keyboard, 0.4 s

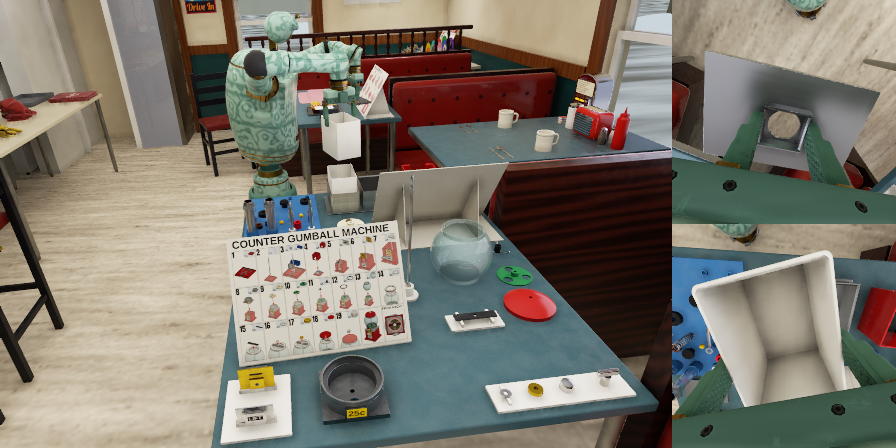R -2 449 1699, 0 100 1, 92 -1 39, 100. L 77 499 2339, 0 100 0, -38 0 93, 43. Base. Camera 778, -2 46 89, 100 4 0

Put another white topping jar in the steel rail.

R> x10 L> x10 B 48 -5 -4.1
